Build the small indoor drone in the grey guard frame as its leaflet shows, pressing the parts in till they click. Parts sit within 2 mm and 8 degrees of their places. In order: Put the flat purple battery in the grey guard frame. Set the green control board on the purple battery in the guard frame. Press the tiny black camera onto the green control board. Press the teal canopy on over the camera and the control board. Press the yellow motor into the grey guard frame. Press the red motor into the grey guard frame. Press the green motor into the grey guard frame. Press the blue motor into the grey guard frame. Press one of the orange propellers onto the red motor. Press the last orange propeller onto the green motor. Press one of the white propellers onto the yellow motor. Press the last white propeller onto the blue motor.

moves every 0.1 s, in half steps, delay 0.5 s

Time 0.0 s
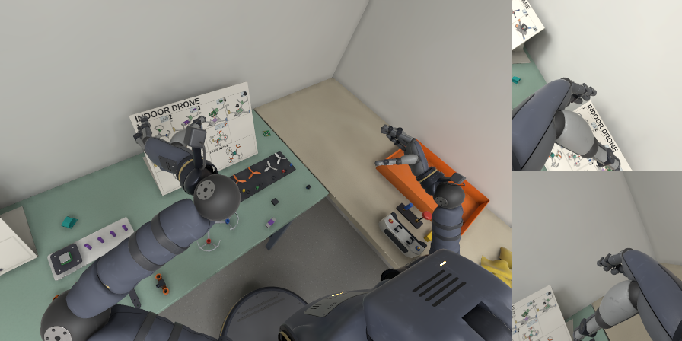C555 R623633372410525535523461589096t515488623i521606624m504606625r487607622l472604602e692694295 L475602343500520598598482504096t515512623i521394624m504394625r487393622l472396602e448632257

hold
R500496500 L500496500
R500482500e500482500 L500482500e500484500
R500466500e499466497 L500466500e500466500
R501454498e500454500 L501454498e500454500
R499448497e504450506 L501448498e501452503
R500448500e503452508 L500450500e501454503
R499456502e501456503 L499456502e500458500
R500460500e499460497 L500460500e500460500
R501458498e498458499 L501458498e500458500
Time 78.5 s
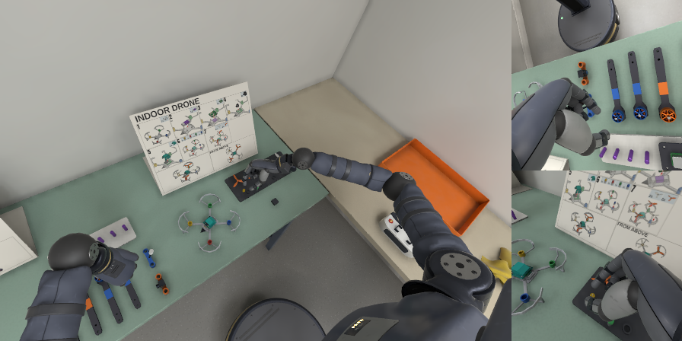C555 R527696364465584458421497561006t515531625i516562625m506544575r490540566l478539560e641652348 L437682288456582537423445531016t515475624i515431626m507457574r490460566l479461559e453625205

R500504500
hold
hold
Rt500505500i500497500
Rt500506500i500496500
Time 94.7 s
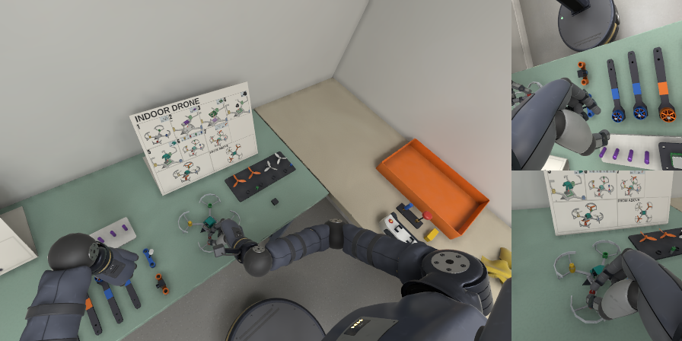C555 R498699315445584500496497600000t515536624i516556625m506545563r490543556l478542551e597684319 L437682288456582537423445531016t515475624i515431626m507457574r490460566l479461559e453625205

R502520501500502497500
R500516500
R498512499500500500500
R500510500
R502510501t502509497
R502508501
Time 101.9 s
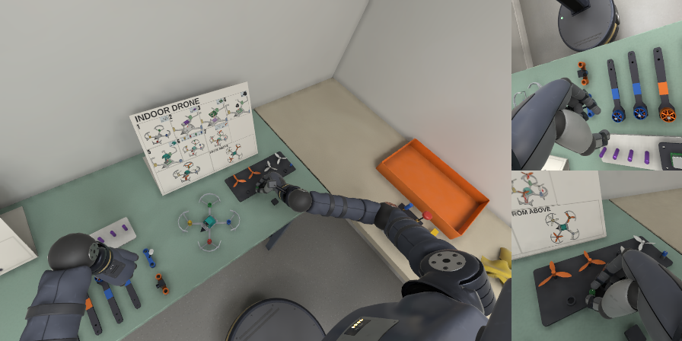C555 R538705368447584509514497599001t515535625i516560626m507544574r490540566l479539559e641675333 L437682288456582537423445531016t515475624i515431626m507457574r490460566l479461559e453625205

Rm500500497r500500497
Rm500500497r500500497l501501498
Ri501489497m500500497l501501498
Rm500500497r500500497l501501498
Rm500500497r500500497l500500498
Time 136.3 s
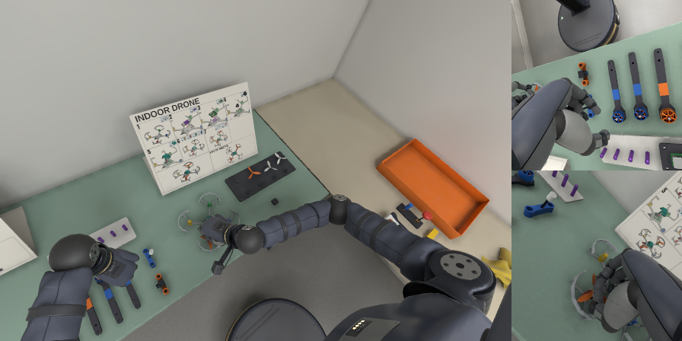C555 R497707316492600503420492560000t517540604i520551605m507544564r490541557l479540552e595669333 L438682288456582537423445531016t515475624i515431626m507457574r490460566l479461559e453625205

R521470528515512526500r500500502l500500502
R527480542515516529500
R532488551515516529500m500500501l500500501
R536490557514518527500l500500501
R541492566509520526500e566510509
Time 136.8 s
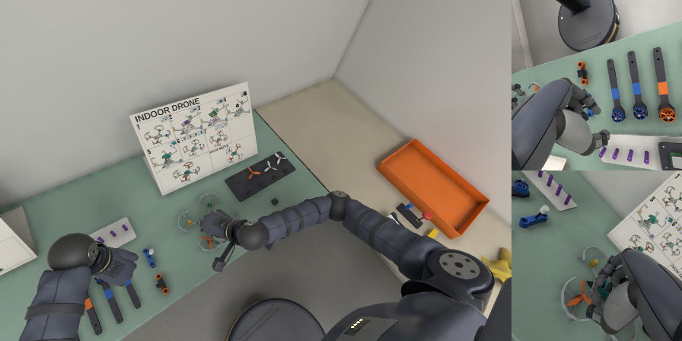C555 R498698317490599505421489561003t517534606i518560608m507544571r490540565l479539557e594667335 L437682288456582537423445531016t515475624i515431626m507457574r490460566l479461559e453625205

R543494576506522526500e569506509
R547498584503524521500e564502508
R548500588498526514500e557496507
R547500590494526508500e548490509
R546502591487526500500e535484511
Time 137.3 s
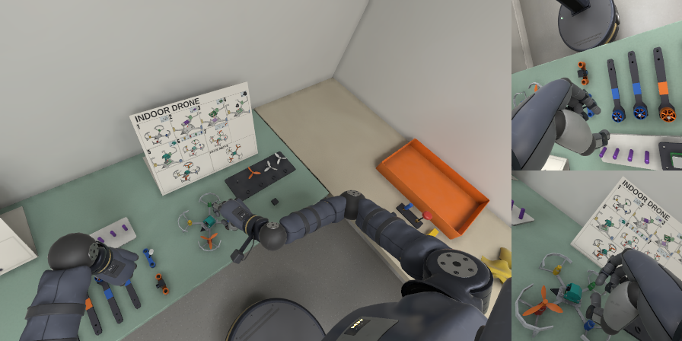C555 R505692331467592521438462568004t517533607i518561608m506544574r491540566l479539559e608669338 L437682288456582537423445531016t515475624i515431626m507457574r490460566l479461559e453625205

R543504589484524491500e521478515
R538506582482522484500e507474516
R534510574480522480500e495476515
R528510566481520479500e486478514
R523516556481518476500e476480513
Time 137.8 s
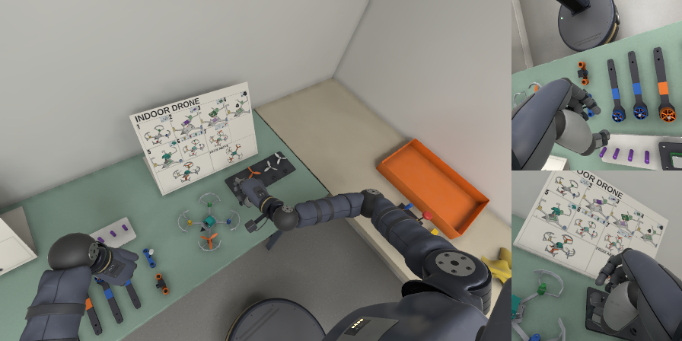C555 R518692355460587529461456581004t517533607i518561608m506543574r491540566l478539559e624669340 L437682288456582537423445531016t515475624i515431626m507457574r490460566l479461559e453625205

R519520548482516474500
R514520536487514476500
R507518522488510480500
R502514507490506487500
R500506503497502495500
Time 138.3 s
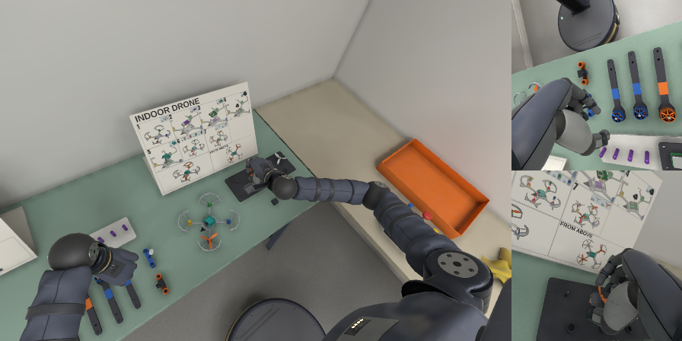C555 R528695375480596519473476593004t517533607i518561608m506543574r491540566l478539559e626663344 L437682288456582537423445531016t515475624i515431626m507457574r490460566l479461559e453625205

hold
hold
hold
R506508508
R509516518
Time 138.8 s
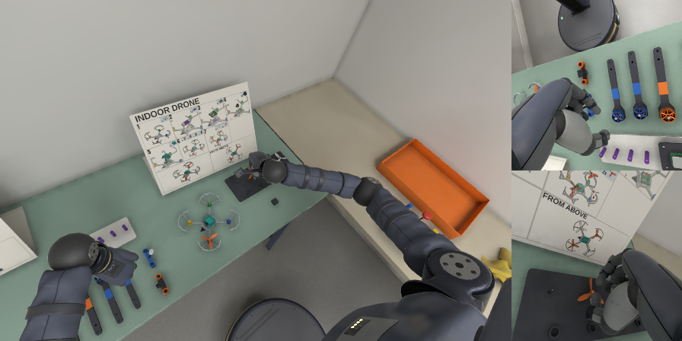C555 R531700381498600508480492598004t517533607i518561608m506543574r491540566l478539559e618660346 L437682288456582537423445531016t515475624i515431626m507457574r490460566l479461559e453625205

R510524522
R510530519
R507530511
R503524503
R500514497
hold
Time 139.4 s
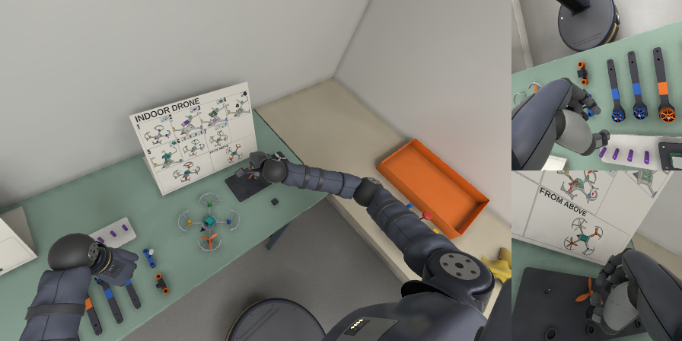C555 R532702384498600508480491598004t517533607i518561608m506543574r491540566l478539559e619660345 L437682288456582537423445531016t515475624i515431626m507457574r490460566l479461559e453625205

hold
hold
Rt500505500i500495500
R499498502
Ri500495500
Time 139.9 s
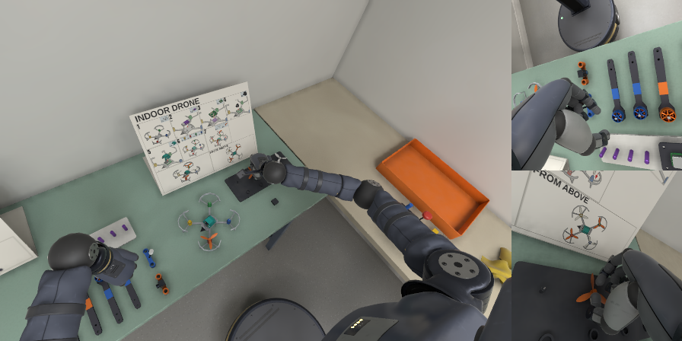C555 R533708386498600508480491598004t517533607i518561608m506543574r491540566l478539559e620662344 L437682288456582537423445531016t515475624i515431626m507457574r490460566l479461559e453625205

Rt501498500i501495500
Rt501497500i501495500
Rt500498499i500499499
Rt500504498i500497498m500500498r500500498l501501499
Rt500506497i500496497m500500497r500500497l501501497
Rt500504500i500497500m500500501r499500500l500500501
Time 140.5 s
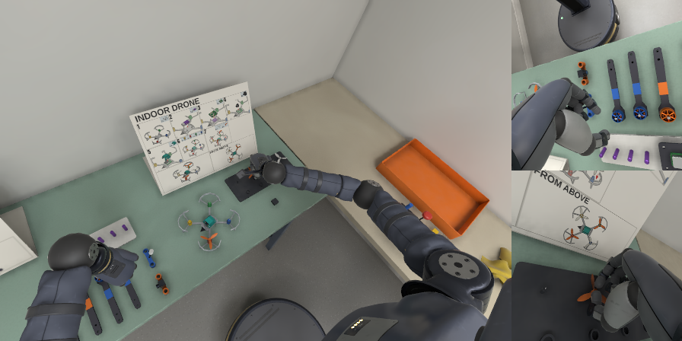C555 R533708386498600508480491598000t517536607i518556608m506543574r491540566l478539559e620662344 L437682288456582537423445531016t515475624i515431626m507457574r490460566l479461559e453625205

Rt500501500i500499500m500500501l500500501
Rt501503498i501497498m500500499r500500499l500499500
Rt501504498i501496497m500500497r500500497l501500497
Rt501505497i501495497m500500497
Rm500500497r500500497l501501497
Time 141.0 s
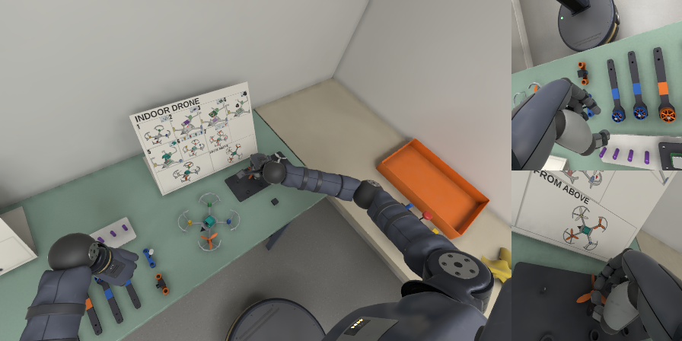C555 R533708386498600509480491598000t517536606i519553608m506544572r491540564l479540557e620662344 L437682288456582537423445531016t515475624i515431626m507457574r490460566l479461559e453625205

Rm500500497r500500497
R500492500m500500497l500500498
R500476500m500500497r500500497l500500498
R498464499506496505500
R495462490513490516500m500500497r500501497l500501498e532492506
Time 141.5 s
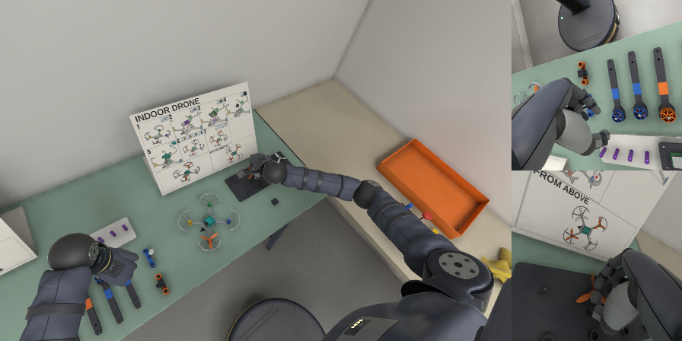C555 R533708386498600509480491598000t518536606i519553608m506544570r490540562l479539556e620662344 L437682288456582537423445531016t515475624i515431626m507457574r490460566l479461559e453625205

R490466481519484521500
R479468472520482522500
R467472464522480521500t500505498m500501498r500501499l500501499
R458478457521476518500
R451484450520474514500
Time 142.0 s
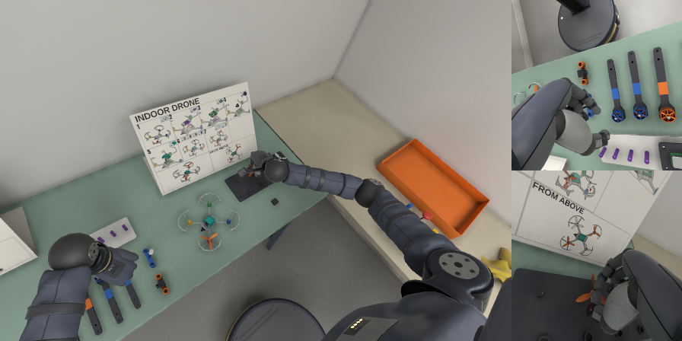C555 R532702386495599512478488597000t518536606i519553608m506544567r490540559l479540553e621661345 L437682288456582537423445531016t515475624i515431626m507457574r490460566l479461559e453625205

R443488444518472510500r499501499l500501499e484508494
R435494437514470502500e470502498
R430498438510468495500
R430504440503468487500
R436506446496472480500
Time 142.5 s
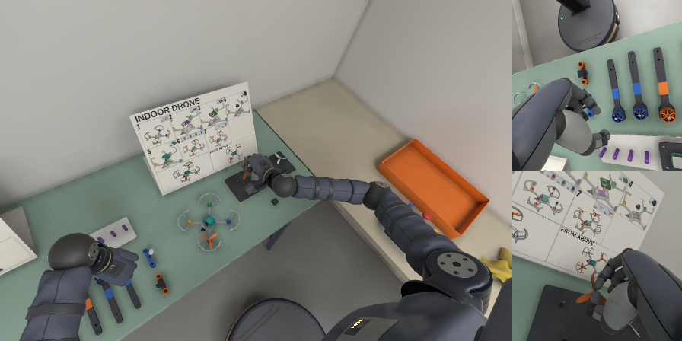C555 R524694377473592527464464586000t517536606i519553608m506545563r490541557l478541551e627663344 L437682288456582537423445531016t515475624i515431626m507457574r490460566l479461559e453625205

R444510452491474477500
R451516459487476476500e441472505
R459520468484480476500
R465526476484482476500
R474526481484484479500
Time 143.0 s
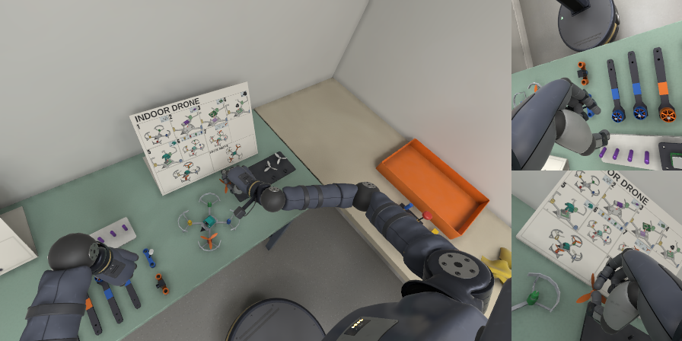C555 R506694361469591526440460569000t517536606i519553608m506545563r490542556l478542551e618664343 L437682288456582537423445531016t515475624i515431626m507457574r490460566l479461559e453625205

R485522490486488483500
R494514498489494488500
hold
hold
hold
